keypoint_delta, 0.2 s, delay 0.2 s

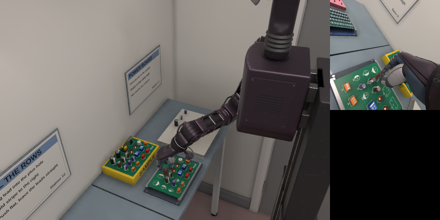R -24 902 857, 0 100 0, -100 0 4, 4, tips 14 27 104, 13 51 105, 6 38 53, -8 36 47, -18 35 43. Base. Camera 1792, -2 59 81, 100 3 0

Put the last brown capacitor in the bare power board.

R491526470496499498505499504t500512497i502488496m500500500r500499501l500500500 B500500500
